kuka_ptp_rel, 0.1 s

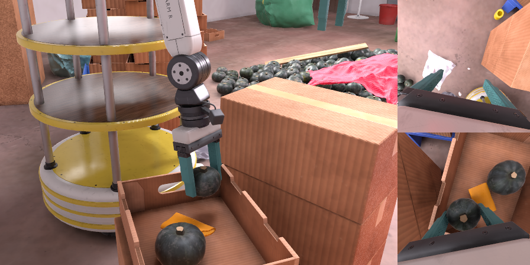R joints 10 95 -5 69 -30 5 19, 631 -205 423, 17 1 -99, 3 -100 0, 78. L joints 29 58 -4 87 -9 31 -23, 583 441 701, 0 0 -100, 0 -100 0, 110. Camera 1145 -771 898, -62 66 -41, 73 69 0

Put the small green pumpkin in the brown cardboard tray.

R: PTP_REL {A1 0.86, A2 2.45, A3 0.73, A4 -3.45, A5 -0.25, A6 1.06, A7 -0.77}
R: GRIP(68.4)
